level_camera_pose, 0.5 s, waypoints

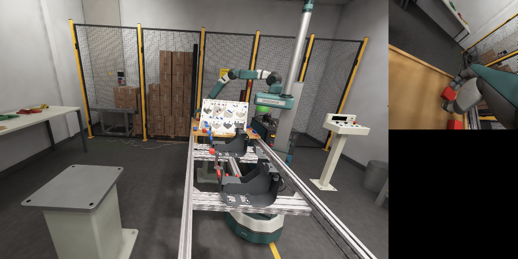R 67 485 1709, 6 99 11, -89 0 45, 39, tips 16 20 124, 21 74 125, 4 74 125. Base. Camera 517, 2 34 94, 100 -5 0
R517621677506599511411500545039t500500500i500500500m500500500 B500500500

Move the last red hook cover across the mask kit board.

R517621677506599511411500545025t499506500i500490500m500492500
